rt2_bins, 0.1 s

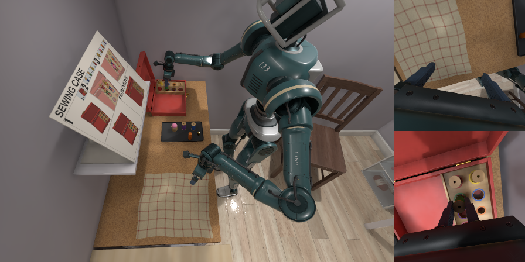R 536 -393 79, 17 0 -99, -2 -100 0, 25. L 354 302 155, 15 -8 -98, -50 -87 0, 110. Base. Camera 431 633 949, -8 -57 -81, -100 5 7

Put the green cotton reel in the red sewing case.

0 128 128 126 128 128 128 254 128 128 128 128 128 128 0 128 128 128
